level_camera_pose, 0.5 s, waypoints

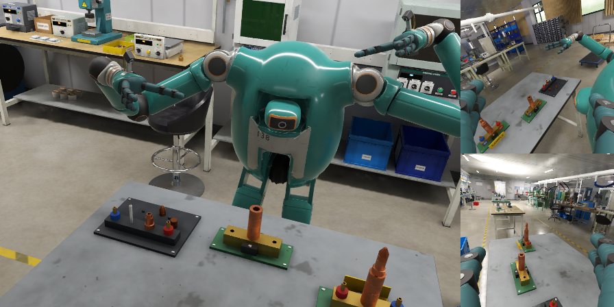R -159 345 913, 75 7 -66, -65 -11 -75, 126, tips 0 -75 146, 12 74 147, -12 74 147. L 420 231 1072, -88 19 -43, -36 34 87, 126, tips 0 75 145, 12 -74 147, -12 -74 147. Base. Camera 681, 3 47 88, 100 -6 0
R460586478575507434435489425126t500500500i500500500m500500500 L605558518412519457464534587126t500500500i500500500m500500500 B500500500

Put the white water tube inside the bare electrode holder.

R460586478575506434435488425126 L605558518412521457465533588126 B508548488
